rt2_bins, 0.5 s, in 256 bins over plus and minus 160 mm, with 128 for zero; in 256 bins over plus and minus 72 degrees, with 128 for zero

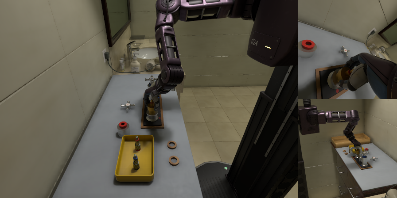R 457 -93 914, 1 0 -100, 58 -82 0, 32, tips 13 17 104, 21 61 105, 4 62 105, -8 34 49, -18 33 45. Base. Camera 503 477 1321, -5 -84 -54, -100 8 -3

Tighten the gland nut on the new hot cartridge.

0 128 127 128 128 128 27 200 128 128 128 128 128 128 128 128 128 128 129 127 128 129 128 128 128 128
